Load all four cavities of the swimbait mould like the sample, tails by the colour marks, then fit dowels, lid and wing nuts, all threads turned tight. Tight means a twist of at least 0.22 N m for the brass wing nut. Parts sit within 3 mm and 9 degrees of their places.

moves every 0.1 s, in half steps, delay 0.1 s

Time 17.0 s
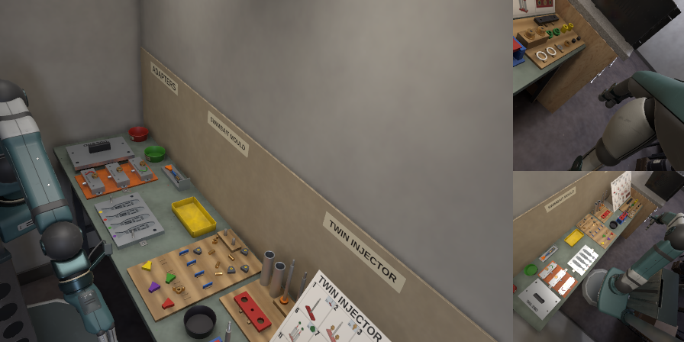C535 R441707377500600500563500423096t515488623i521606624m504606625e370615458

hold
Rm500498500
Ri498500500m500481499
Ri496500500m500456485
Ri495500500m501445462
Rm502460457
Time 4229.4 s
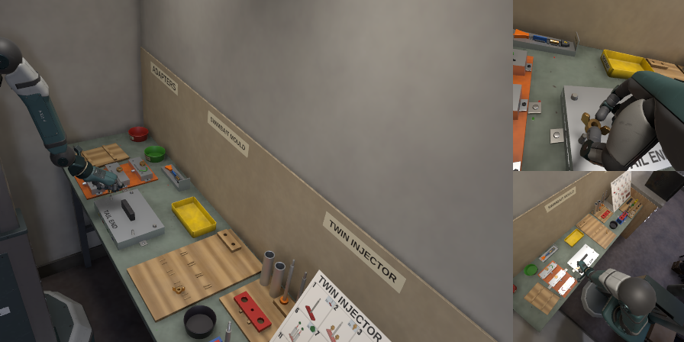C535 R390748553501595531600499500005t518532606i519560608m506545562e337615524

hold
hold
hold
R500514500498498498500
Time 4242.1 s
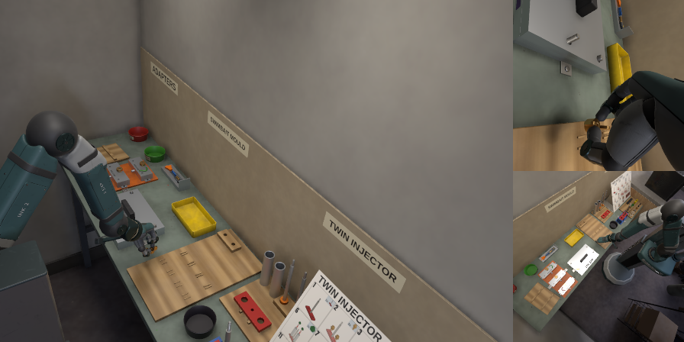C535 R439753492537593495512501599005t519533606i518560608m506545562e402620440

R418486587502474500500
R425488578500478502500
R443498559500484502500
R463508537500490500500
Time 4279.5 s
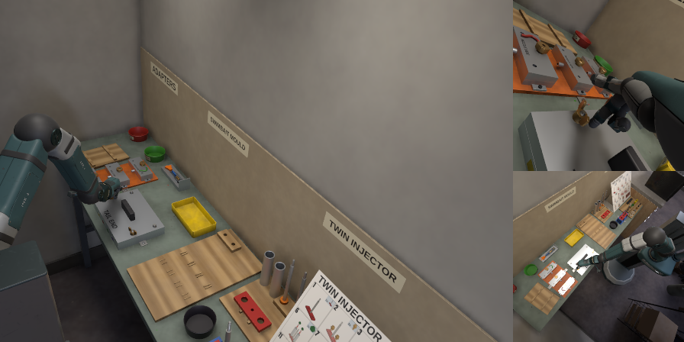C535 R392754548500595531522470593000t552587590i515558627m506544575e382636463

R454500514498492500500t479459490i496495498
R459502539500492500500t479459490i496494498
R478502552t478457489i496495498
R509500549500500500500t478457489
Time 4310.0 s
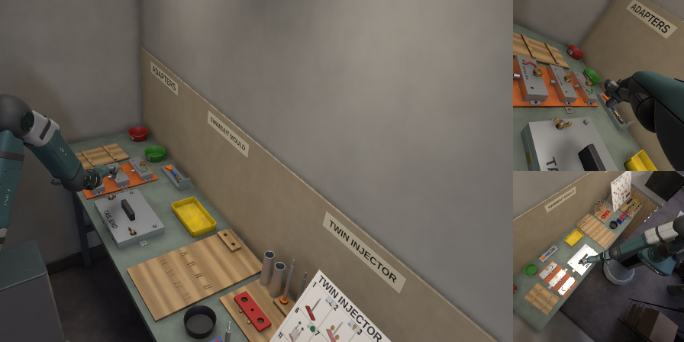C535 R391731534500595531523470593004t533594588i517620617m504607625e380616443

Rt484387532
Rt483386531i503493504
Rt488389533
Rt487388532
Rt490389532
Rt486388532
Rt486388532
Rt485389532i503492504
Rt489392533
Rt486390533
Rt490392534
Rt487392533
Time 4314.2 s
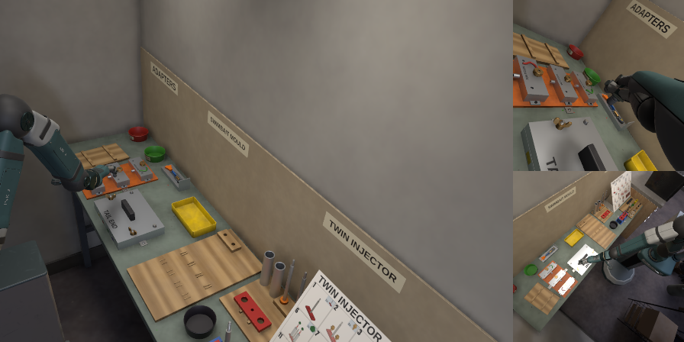C535 R391731534500595531523470593010t527596589i522626613m504617624e380616443

Rt538496495m500521484
Rt543493498i502505493m500508492
Rt515496499i500501498m500505494
Rt504501497i500500499
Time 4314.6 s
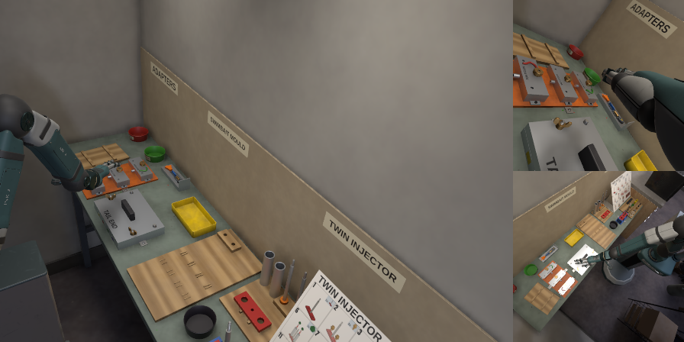C535 R391731534500595531523470593033t550600581i526646594m504651605e380616443

Rt501503497i500501499
Rt501502497i500501499
Rt499502497
Rt500502498
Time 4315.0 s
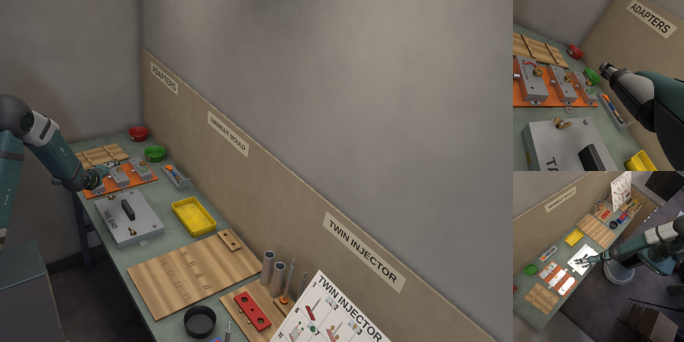C535 R391731534500595531523470593032t554602578i526645595m504653602e380616443

Ri500499501
Rt500501499
Rt502500499
hold
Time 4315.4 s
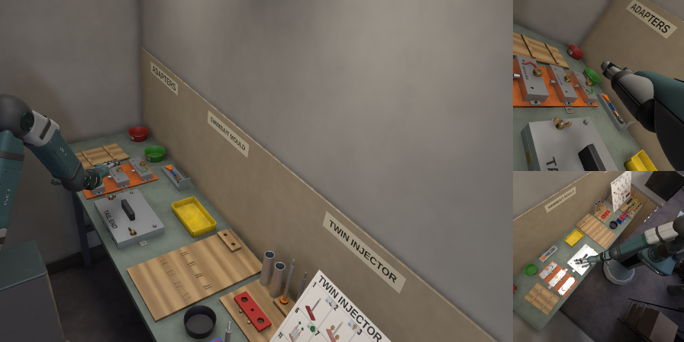C535 R391731534500595531523470593030t553604575i526644596m504653602e380616443

Rt502500499i501499501
hold
hold
hold
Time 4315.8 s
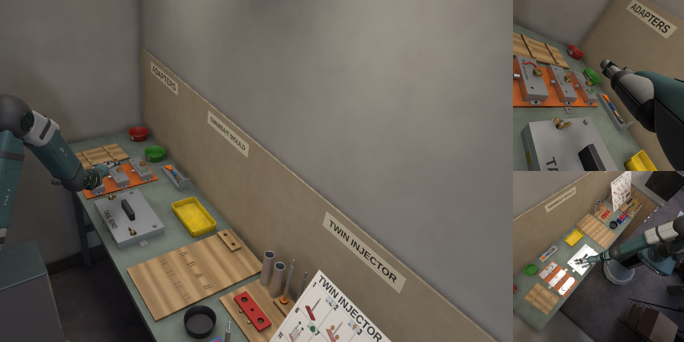C535 R391731534500595531523470593030t556604574i527643597m504653602e380616443

done
